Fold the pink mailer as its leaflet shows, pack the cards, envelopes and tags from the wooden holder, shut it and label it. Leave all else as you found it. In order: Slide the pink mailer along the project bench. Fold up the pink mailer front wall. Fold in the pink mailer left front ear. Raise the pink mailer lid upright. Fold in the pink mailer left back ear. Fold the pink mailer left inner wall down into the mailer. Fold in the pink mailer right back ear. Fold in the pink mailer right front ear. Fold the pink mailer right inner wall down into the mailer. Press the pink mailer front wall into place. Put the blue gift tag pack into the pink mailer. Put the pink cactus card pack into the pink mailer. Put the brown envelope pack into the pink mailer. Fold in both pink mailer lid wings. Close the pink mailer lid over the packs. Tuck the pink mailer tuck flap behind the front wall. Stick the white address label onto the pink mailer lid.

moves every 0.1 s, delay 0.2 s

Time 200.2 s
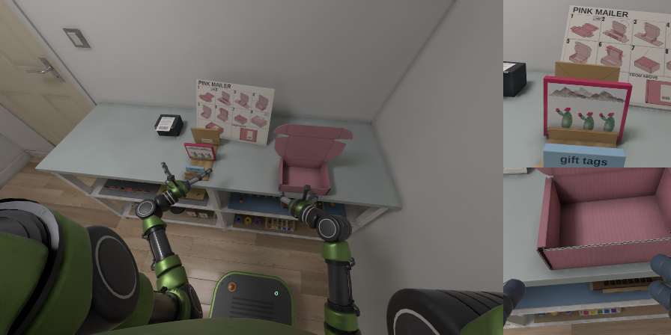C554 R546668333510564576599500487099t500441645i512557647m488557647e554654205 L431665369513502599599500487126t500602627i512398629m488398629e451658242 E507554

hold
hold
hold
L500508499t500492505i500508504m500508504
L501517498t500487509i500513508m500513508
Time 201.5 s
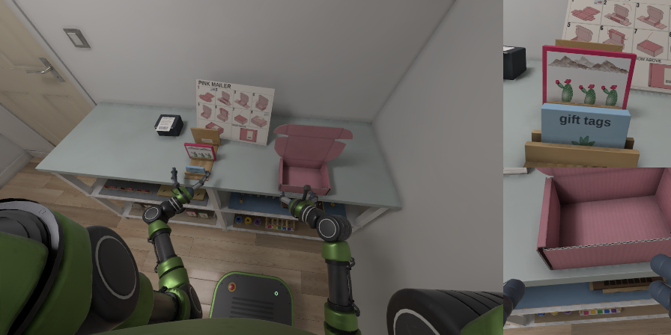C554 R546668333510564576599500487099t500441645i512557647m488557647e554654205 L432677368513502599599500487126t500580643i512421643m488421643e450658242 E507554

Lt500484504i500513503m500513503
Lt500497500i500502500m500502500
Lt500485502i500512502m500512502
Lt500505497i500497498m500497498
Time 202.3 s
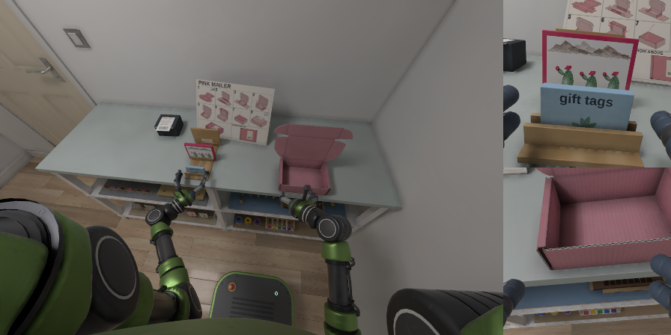C554 R546668333510564576599500487099t500441645i512557647m488557647e554654205 L432683367513502599599500487107t500562647i512438648m488438648e450658243 E507554

L502503521
L501501514
hold
hold
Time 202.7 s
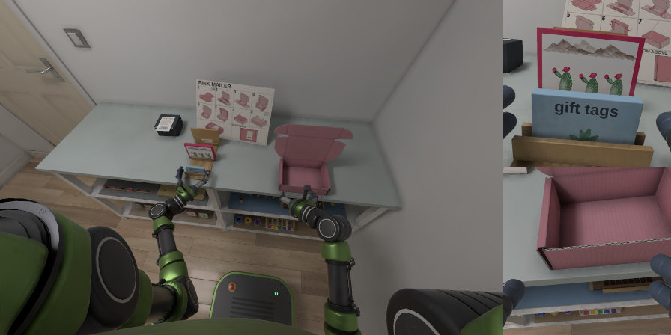C554 R546668333510564576599500487099t500441645i512557647m488557647e554654205 L433684374513502599599500487113t500565646i512436647m488436647e447659248 E507554

hold
Lt500499500i500501500m500502500
Lt500496500i500505500m500505500
hold
Lt500496500i500505500m500505500
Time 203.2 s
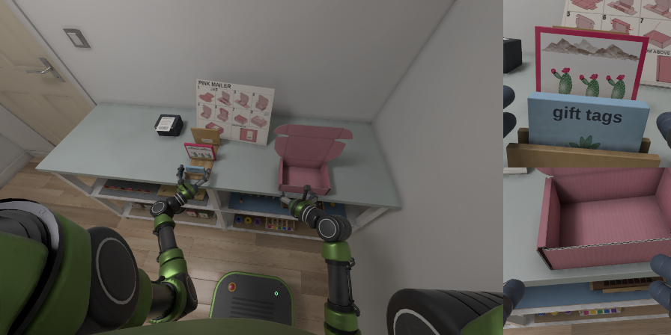C554 R546668333510564576599500487099t500441645i512557647m488557647e554654205 L433684376513502599599500487112t500565646i512436647m488436647e446659249 E507554

Lt500497500i500505500m500505500
Lt500497499i500505500m500505500
Lt500497499i500505500m500505500
Lt500496500i500505500m500505500
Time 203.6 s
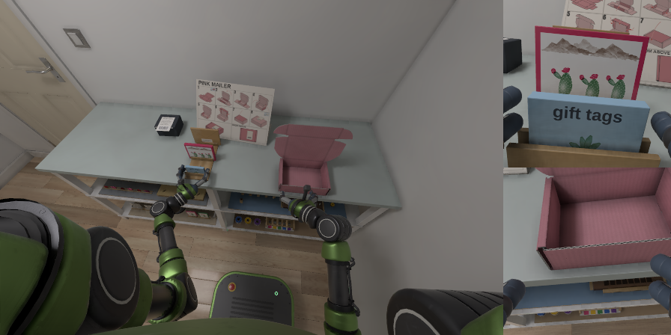C554 R546668333510564576599500487099t500441645i512557647m488557647e554654205 L433684376513502599599500487101t500560646i512442647m488442647e446659249 E507554

Lt500495500i500505500m500505500
Lt500494500i500505500m500505500
Lt500495500i500505500m500505500
Lt500500501i500501500m500501500
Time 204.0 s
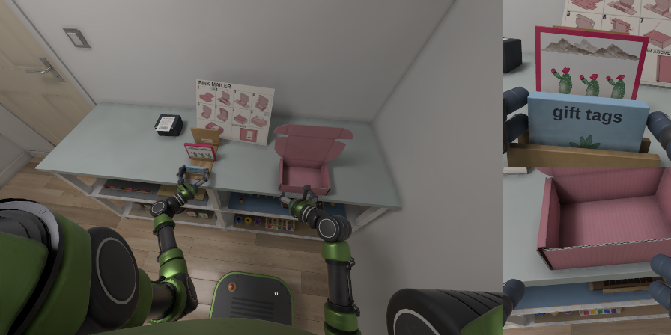C554 R546668333510564576599500487099t500441645i512557647m488557647e554654205 L433684376513502599599500487091t500556646i512448647m488448646e446659249 E507554

Lt500495500i500504500m500504500
Lt500489500i500507500m500508500
Lt500484499i500511500m500511500
Lt500486500m500512500
L500498499t500485500i500513500m500514500
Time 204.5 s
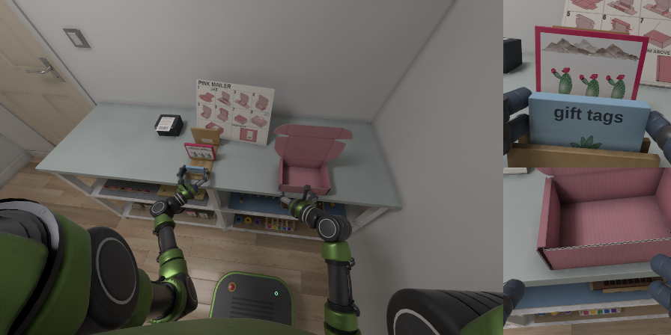C554 R546668333510564576599500487099t500441645i512557647m488557647e554654205 L433684376513502599599500487086t500553645i512450646m488450646e446659249 E507554

L500493499t500486500i500514500
L501485499
L506477498498500500500
L514472497495500501500
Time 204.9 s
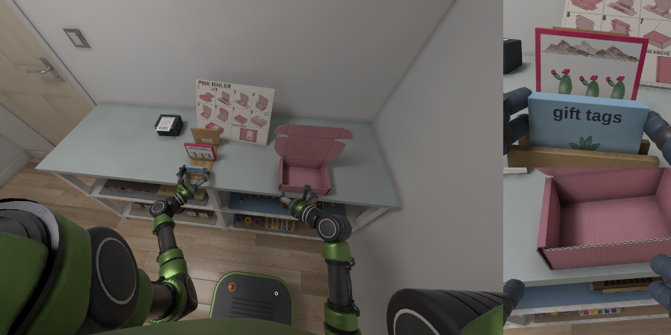C554 R546668333510564576599500487099t500441645i512557647m488557647e554654205 L433683376513502599599500487084t500551645i512450646m488450646e446659249 E507554

L527472495490500501500
L540474493485500502500
L550475491481501502500
L555476490480501503500
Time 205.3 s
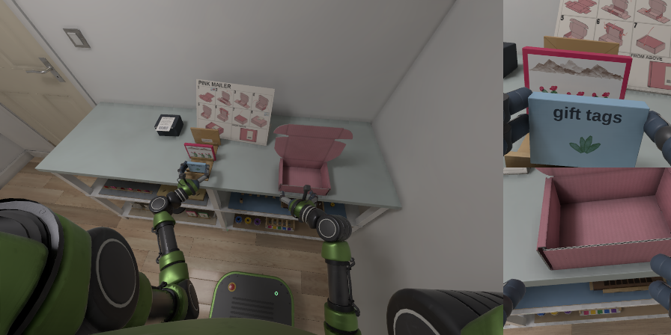C554 R546668333510564576599500487099t500441645i512557647m488557647e554654205 L439674375512510599599500488084t500551645i512450646m488450646e448658245 E507554

L556478490479500502500
L556479490479500502500
L557483492479500502500
L559487494479500502500
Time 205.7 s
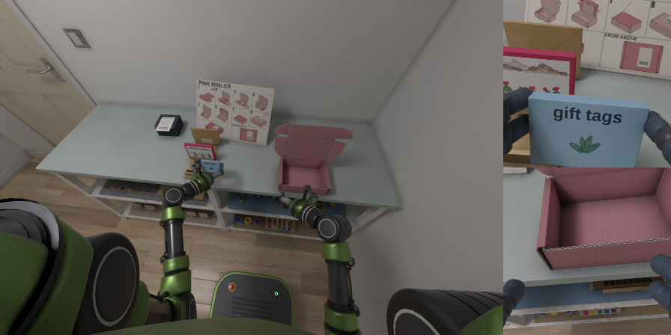C554 R546668333510564576599500487099t500441645i512557647m488557647e554654205 L457667372512534593599500487084t500551645i512450646m488450646e448658238 E507554

L561493495479500502500
L562497496479500502500
L562499497479500502500
L563500497480501502500
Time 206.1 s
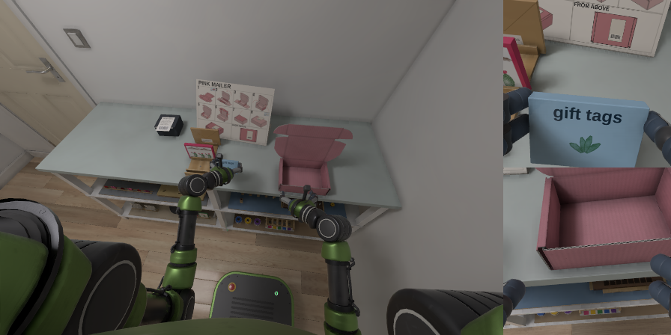C554 R546668333510564576599500487099t500441645i512557647m488557647e554654205 L475664370510554584599500487084t500551645i512450646m488450646e446658243 E507554

L563499497480501502500
L563500497480501502500
L563499497479500502500
L563499497479500502500
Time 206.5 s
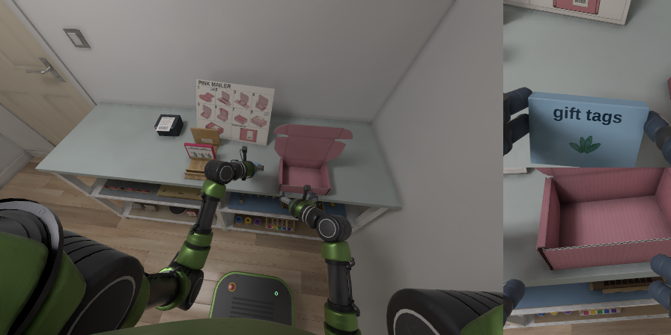C554 R546668333510564576599500487099t500441645i512557647m488557647e554654205 L497664368509572569599501487084t500551645i512450646m488450646e449658257 E507554

L563500497480500502500
L562501498480500502500
L562505498481500501500
L562508498481500501500
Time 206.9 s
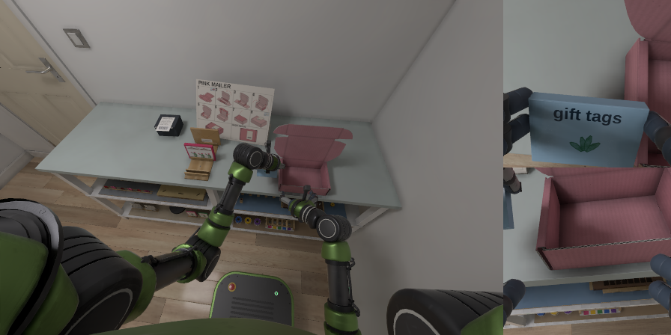C554 R546668333510565576599500487099t500441645i512557647m488557647e554654205 L518665367506587549599501487084t500551645i512450646m488450646e460654274 E507554

L561511497482500501500
L561512497482501502500
L560513497482501501500
L560513497483500501500
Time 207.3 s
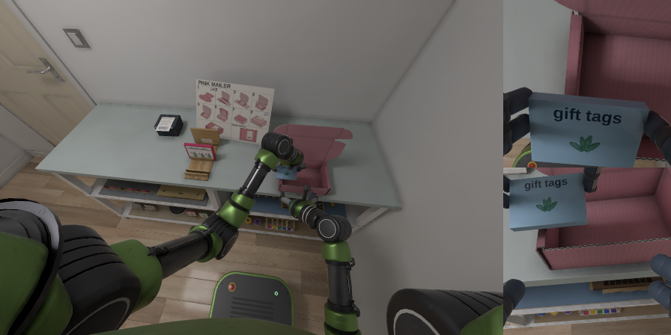C554 R546668333510564576599500487099t500441645i512557647m488557647e554654205 L543669365503597525599501487084t500551645i512450646m488450646e474646287 E507554

L545510497487500501500
L525505498
hold
hold
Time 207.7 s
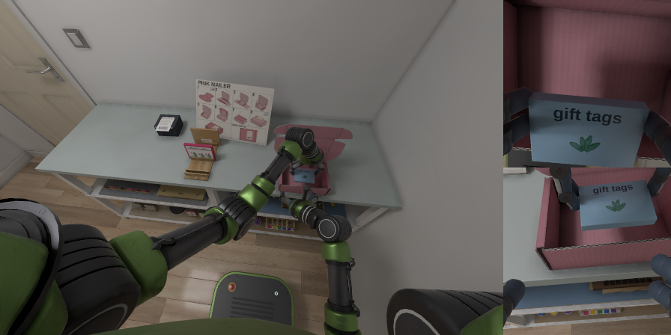C554 R546669333510565576599500487099t500441645i512557647m488557647e553654204 L561673364500600506599501487084t500551645i512450646m488450646e487634297 E507554

L498499499500500499500
hold
L500509501
L500521502
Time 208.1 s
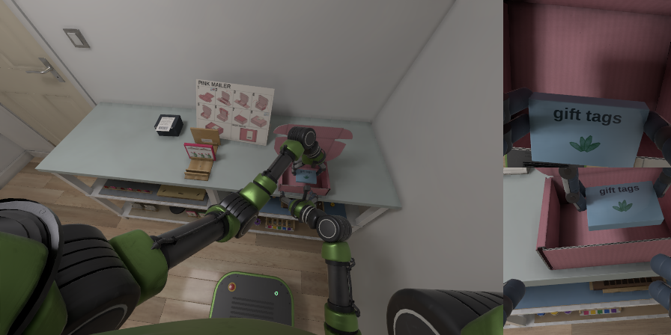C554 R546668333510564576599500487099t500441645i512557647m488557647e554654205 L562673364500600505599500487084t500551645i512450646m488450646e489632299 E507554

L499532503499500500500
L499536503
L499534502
L499529501
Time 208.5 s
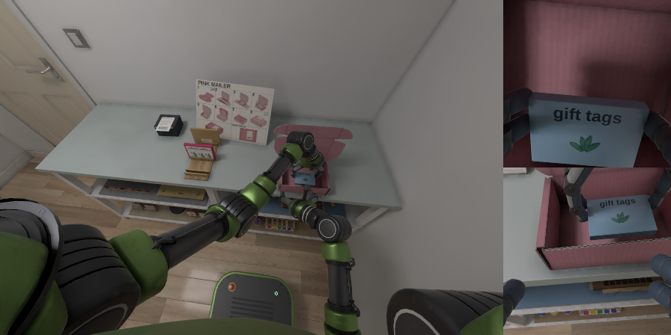C554 R546668333510564576599500487099t500441645i512557647m488557647e553654205 L562681365500600504599500487084t500551645i512450646m488450646e488632299 E507554

L499523501
L499517500
L499510500
L499504499499500500500
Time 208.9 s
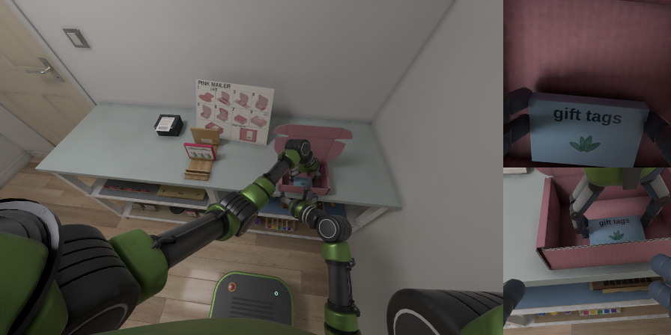C554 R546668333510564576599500487099t500441645i512557647m488557647e553654204 L562691365500600504599500487084t500551645i512450646m488450646e489631299 E507554

hold
hold
hold
L499499499t500491500i500508500m500508500
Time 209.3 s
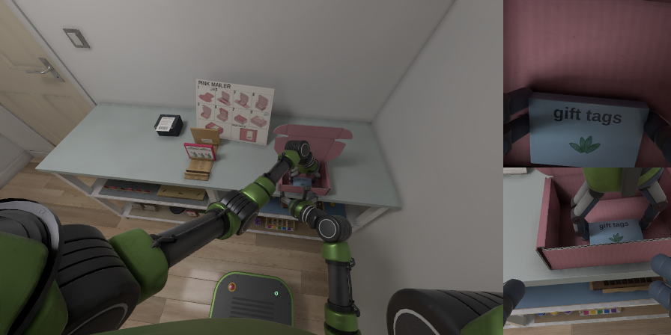C554 R546668333510564576599500487099t500441645i512557647m488557647e554654205 L563693365500600503599500487084t500551645i512450647m488450646e489630300 E507554

L499495499t500498500i500502500m500502500
L499483498501500499500t500501500i500499500m500499500
L498469497502500499500t500502500i500498500m500498500
L495456497504500499500t500503500i500497500m500497500
L490452497506500499500t500504500i500495500m500495500
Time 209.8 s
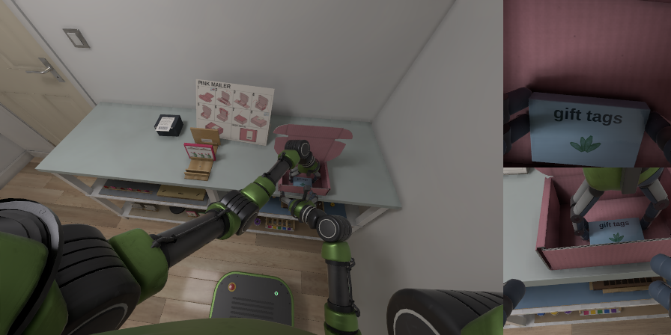C554 R546668333510565576599500487099t500441645i512557647m488557647e553654204 L562691365500600503599500487086t500553645i512449646m488449646e489631300 E507554

L477460499510500499500t500512500i500487500m500487500
L462475502514500498500t500519500i500482500m500482500
L448488504517500498500t500522497i500477496m500478497
L440497506519500498500t500522492i500477492m500477492
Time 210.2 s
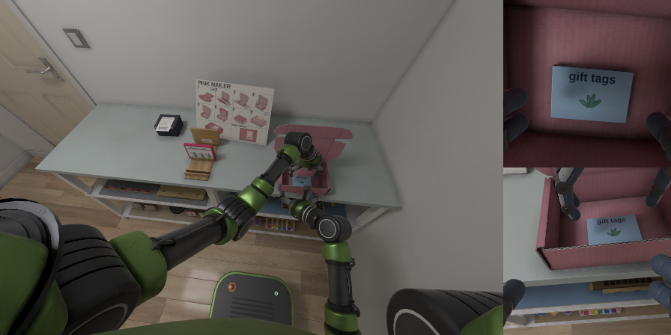C554 R546668333510564576599500487099t500441645i512557647m488557647e553654205 L560676365502599510599500487098t500559645i512443647m488443647e486635296 E507554

L436501508520500498500
L436503509520500497500i500491495
L437503510520499497500
L437503510520499498500
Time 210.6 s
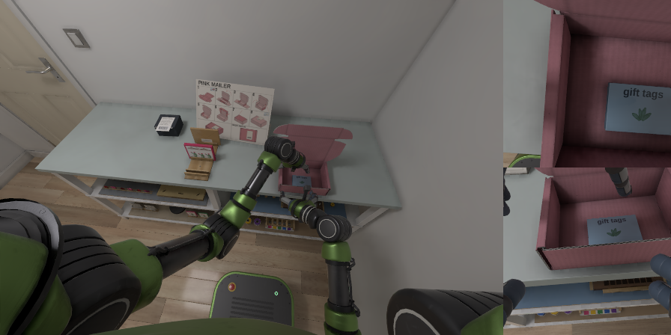C554 R546668333510564576599500487099t500441645i512557647m488557647e554654205 L541674368505595531599499487126t500585639i512417641m488417641e473647286 E507554

L437503511520499498500
L437504511520500498500
L438504512520500498500
L438504512520499498500
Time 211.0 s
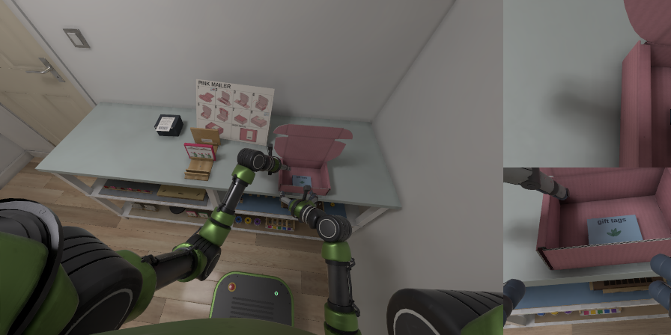C554 R546668333510564576599500487099t500441645i512557647m488557647e554654205 L519675373508585553599499487126t500588637i512413639m488414639e459655273 E507554

L438504512521499498500
L438505512521499498500
L438505512521499498500
L438505512520499498500
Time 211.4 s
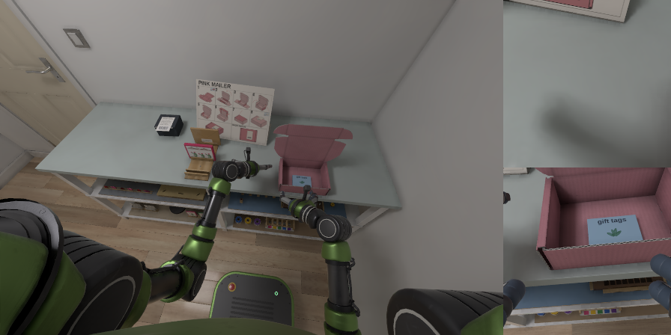C554 R546668333510564576599500487099t500441645i512557647m488557647e554654205 L498676378511570571599498487126t500588637i512413639m488414639e450658261 E507554

L438505512521499498500
L438505512521499498500
L438505512521499499500
L438504513521499499500
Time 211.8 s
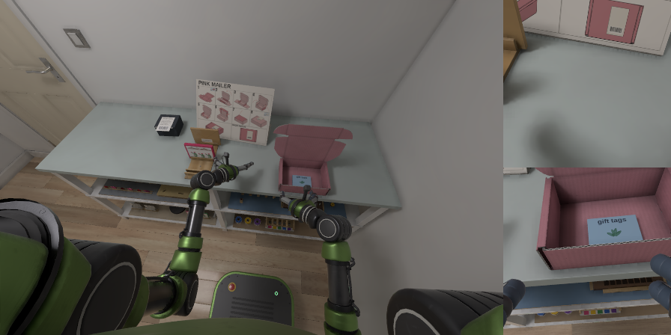C554 R546668333510564576599500487099t500441645i512557647m488557647e554654205 L477677383512550586599498487126t500588637i512413639m488414639e446659252 E507554

L438504513522500499500
L438505513522500498500
L438505513522500498500
L441504512520500499500
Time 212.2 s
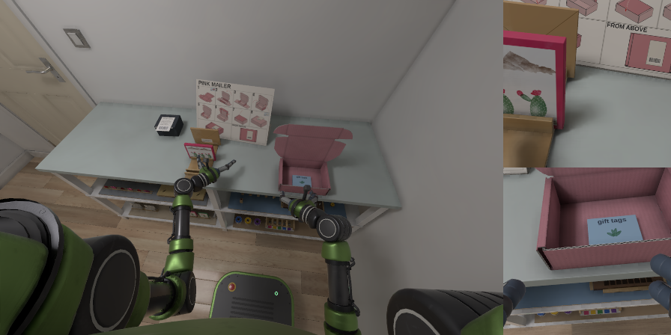C554 R546668333510564576599500487099t500441645i512557647m488557647e554654205 L456679388513527595599499487126t500588637i512413639m488414639e445659253 E507554

L458502508515499500500
L478500503508499500500
hold
hold
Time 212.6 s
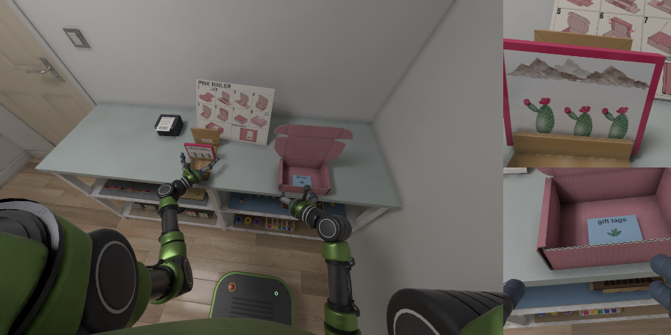C554 R546668333510565576599500487099t500441645i512557647m488557647e554654205 L437680393514506599599500486126t500588637i512413639m488414639e441658262 E507554

hold
hold
hold
L501500500
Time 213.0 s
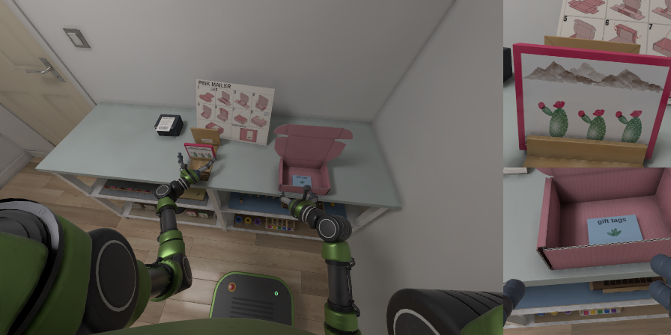C554 R546668333510564576599500487099t500441645i512557647m488557647e554654205 L434680393513501599599500487126t500588637i512413639m488414639e440657263 E507554

hold
L502499499
hold
L501499499
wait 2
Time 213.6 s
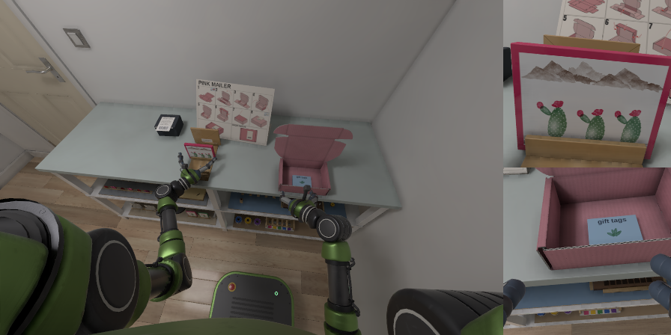C554 R546668333510564576599500487099t500441645i512557647m488557647e554654205 L435680393513502599599500487126t500588637i512413639m488414639e441657263 E507554

L502500507t500504497i500497497m500496497
L504501515
L505502521t500503498i500497498
L505503521
L504501515
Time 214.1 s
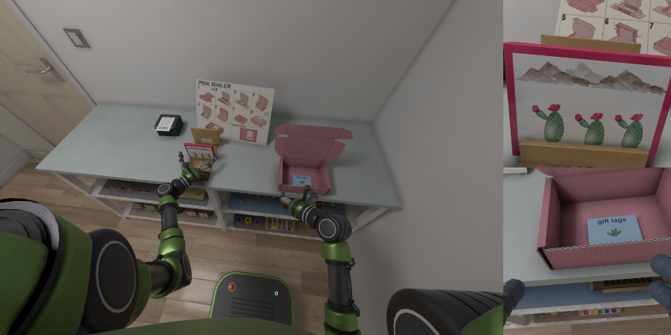C554 R546668333510564576599500487099t500441645i512557647m488557647e554654205 L435681397513501599599500487126t500591635i512411637m488410637e440657265 E507554

hold
L501499501
hold
hold
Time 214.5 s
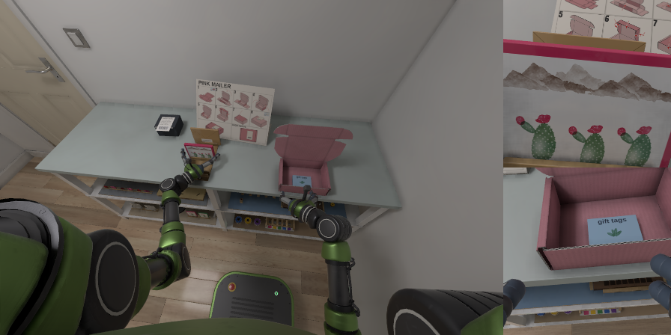C554 R546668333510565576599500487099t500441645i512557647m488557647e554654205 L437681401513502599599500487126t500591635i512410636m488410636e439656270 E507554

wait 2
Lt500495504i500506504m500505504
hold
Lt500495504i500505504m500505504
Lt500494504i500504503m500506504
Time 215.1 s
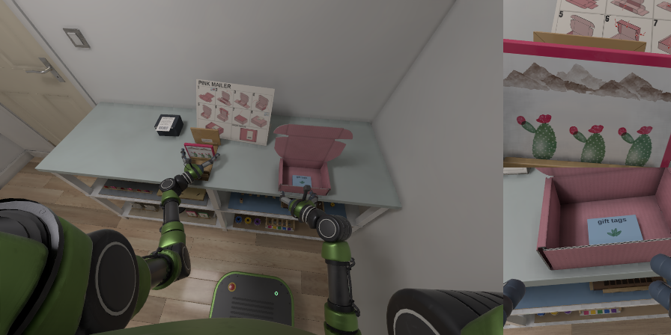C554 R546668333510564576599500487099t500441645i512557647m488557647e554654205 L437681401513502599599500487126t500589637i512412638m488411638e439656270 E507554

Lt500493504i500505503m500506504
Lt500493504i500506504m500506504
Lt500494503i500505503m500506503
Lt500501500i500505503m500507504
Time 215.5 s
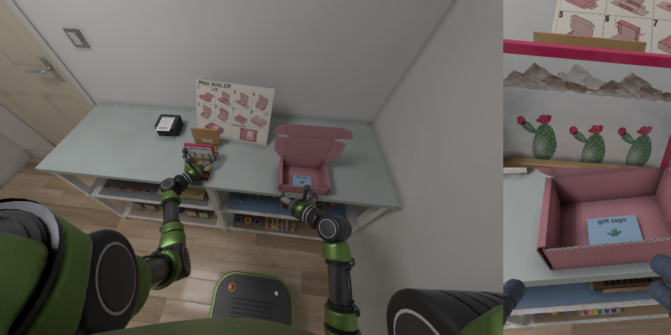C554 R546668333510564576599500487099t500441645i512557647m488557647e554654205 L437681401513502599599500487126t500582642i512418642m488418642e439656270 E507554

Lt500498501i500503501m500504502
Lt500491504i500505502m500506503
Lt500484506i500507503m500509503
Lt500484506i500508503m500510503
Lt500485505i500510504m500512504
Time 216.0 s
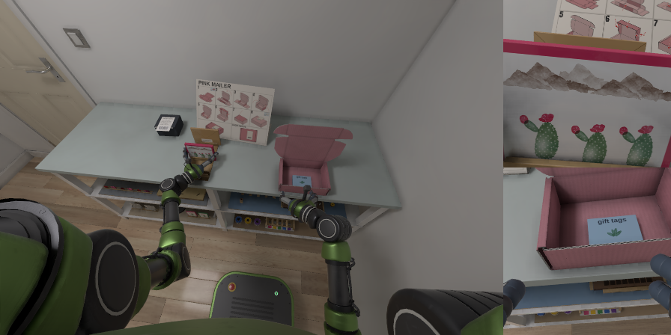C554 R546668333510564576599500487099t500441645i512557647m488557647e554654205 L437681401513502599599500487126t500580643i512422644m488421644e439656270 E507554

L500498499t500486505i500511504
L500494499
L500486499m500512505
L504478497498500500500
L512473494495500501500
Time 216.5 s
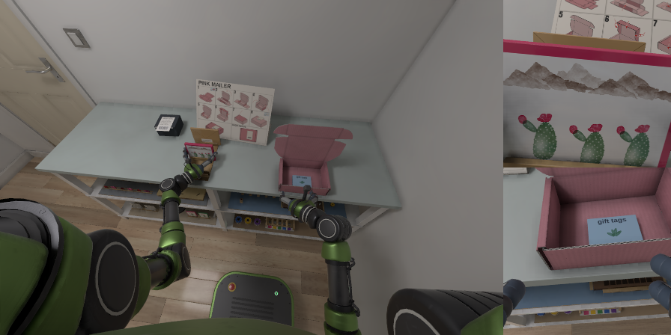C554 R546668333510564576599500487099t500441645i512557647m488557647e554654205 L437681401513502599599500487126t500577644i512422644m488422644e439656270 E507554

L525473488491500501500
L538475483486500502500
L548479478482500502500
L553480475479500502500
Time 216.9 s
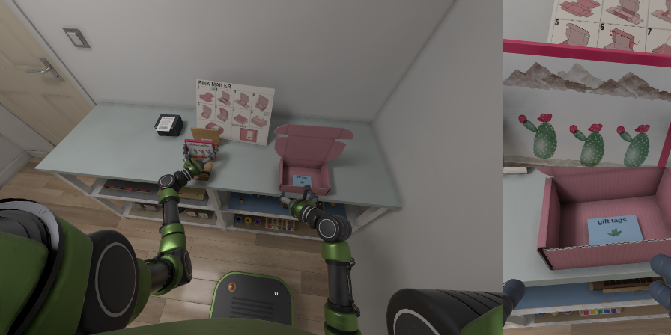C554 R546668333510564576599500487099t500441645i512557647m488557647e554654205 L440673400513507599599500487126t500577644i512422644m488422645e441657265 E507554

L554482474479500502500
L555483475478500502500
L556486476479500502500
L557490478479500502500
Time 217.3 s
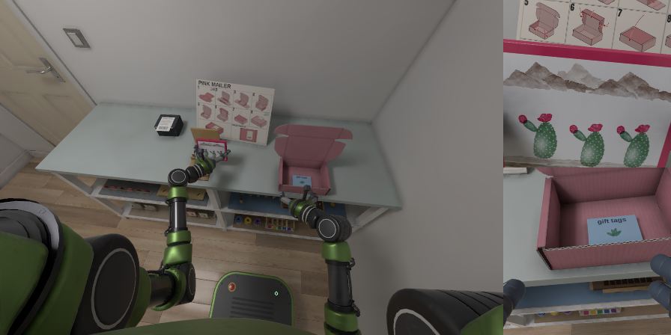C554 R546668333510564576599500487099t500441645i512557647m488557647e554654205 L457667392512530595599500487126t500577644i512422644m488422645e445658256 E507554

L558494479479500502500
L559496480479500502500
L560498481480500502500
L560499481480500502500
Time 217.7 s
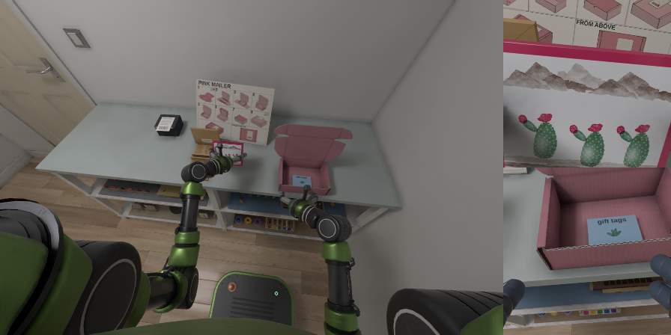C554 R546668333510564576599500487099t500441645i512557647m488557647e554654205 L476664384511553584599500487126t500577644i512422644m488422645e447658257 E507554

L561499481480501502500
L561499481480501502500
L561499481480501502500
L560500481480500502500
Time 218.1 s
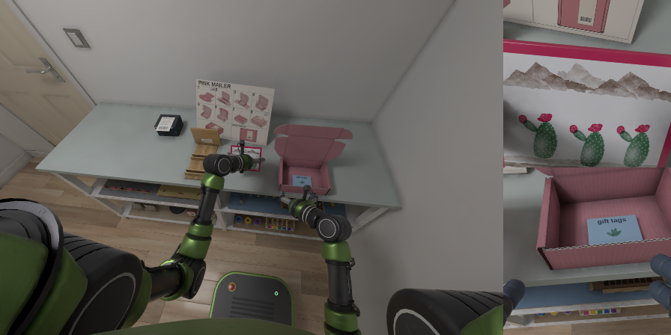C554 R546668333510564576599500487099t500441645i512557647m488557647e554654205 L495664378509570571599500488126t500577644i512422644m488422645e451657265 E507554

L560500482480500502500
L560501484480500502500
L561503487480500502500
L561507492481500502500
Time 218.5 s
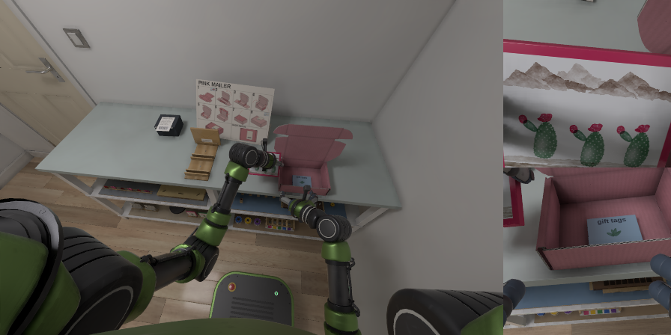C554 R546668333510564576599500487099t500441645i512557647m488557647e554654205 L515665371507585553599500487126t500577644i512422644m488422645e460654276 E507554

L561510496482500502500
L561512499482500501500
L561513499482500501500
L561514500482501501500
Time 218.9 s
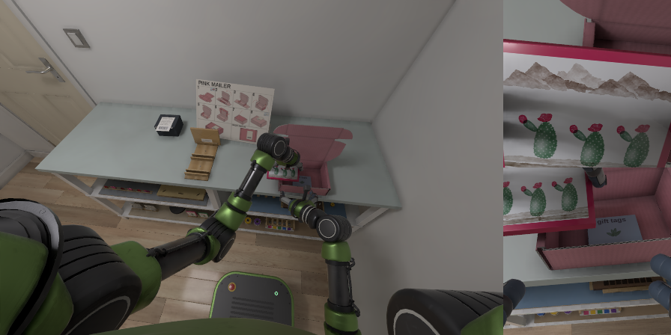C554 R546668333510564576599500487099t500441645i512557647m488557647e554654205 L536667366503595532599501487126t500577644i512422644m488422645e473646287 E507554

L549511500486501501500
L529506500492500500500
hold
hold
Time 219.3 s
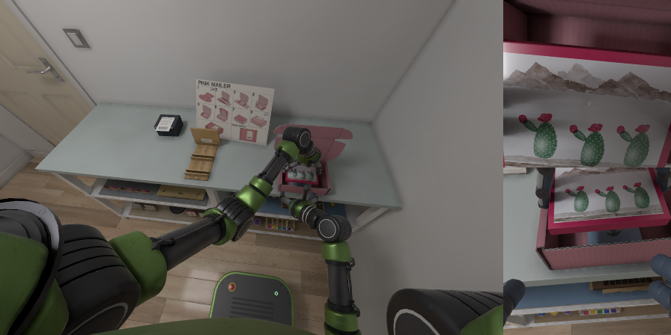C554 R546668333510565576599500487099t500441645i512557647m488557647e553654204 L560673365500600508599501487126t500577644i512422644m488422645e487633298 E507554

hold
hold
hold
hold
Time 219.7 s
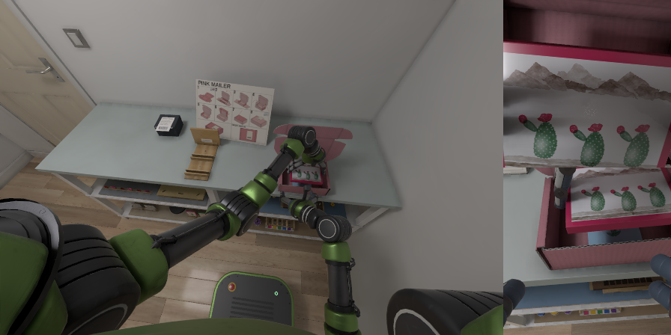C554 R546668333510564576599500487099t500441645i512557647m488557647e554654204 L563673365500600506599500487126t500577644i512422644m488422645e489631300 E507554

hold
L498499499
hold
hold
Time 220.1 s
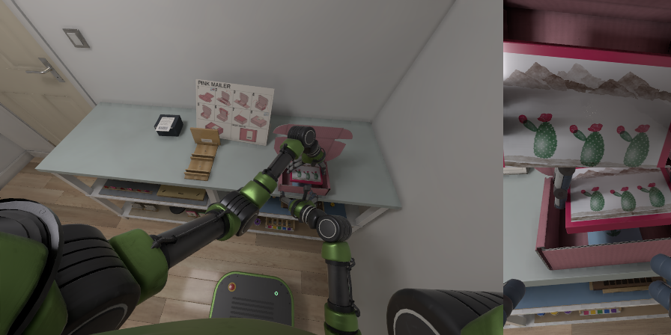C554 R546668333510564576599500487099t500441645i512557647m488557647e553654204 L563673365501600506599500487126t500577644i512422644m488422645e489631299 E507554

hold
L499510499499500500500
L499522499
L499532500
L499533500499500500500
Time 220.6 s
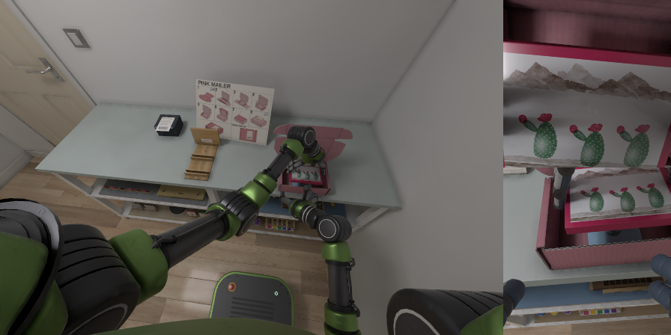C554 R546668333510564576599500487099t500441645i512557647m488557647e553654204 L562674365501600505599500487126t500577644i512422644m488422645e489631299 E507554

L499529500
L499524499
L499518499
L499513499
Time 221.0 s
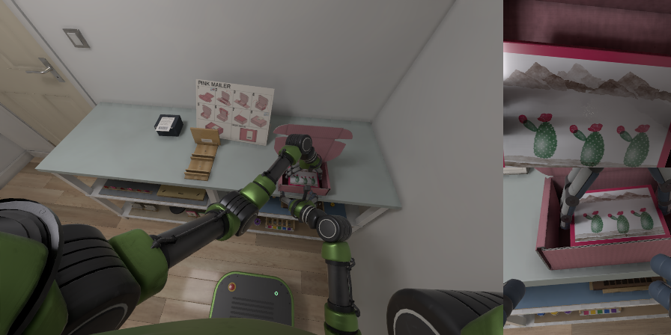C554 R546668333510565576599500487099t500441645i512557647m488557647e553654204 L562684365500600504599500487126t500577644i512422644m488422645e489631300 E507554

L499507499
hold
hold
L499499499t500490504i500508503m500509503
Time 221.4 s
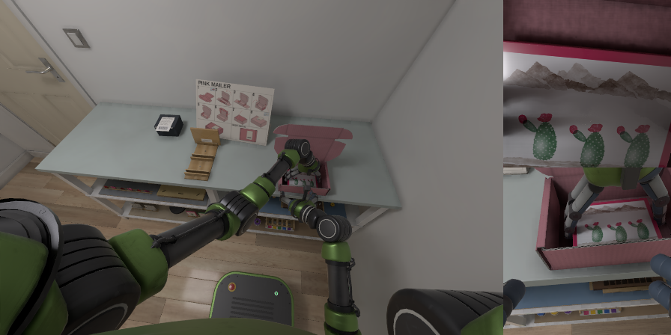C554 R546668333510564576599500487099t500441645i512557647m488557647e554654204 L562691366500600504599500487126t500577644i512422644m488422645e489631300 E507554

L499495499t500497501i500503501m500503501
L499482498501500500500t500501500i500499500m500499500
L498468497502500500500t500502500i500498499m500498499
L493457497505500499500t500502499i500497498m500497498
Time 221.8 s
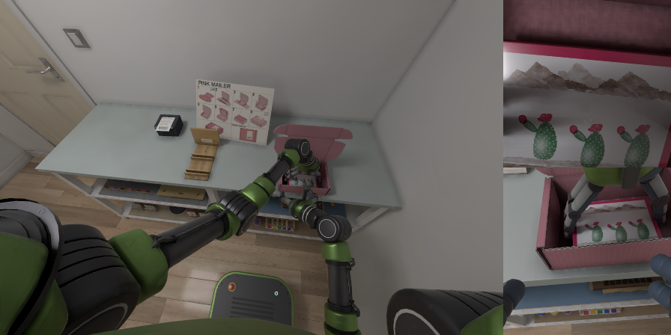C554 R546669333510565576599500487099t500441645i512557647m488557647e553654204 L562690365500600504599500487126t500578643i512422644m488422644e489631300 E507554

L484456498507500499500t500507496i500494496m500495496
L468468502512500499500t500510493i500491493m500492494
L454481507516500498500t500508495i500494496m500494496
L443494512519501498500t500503497i500497498
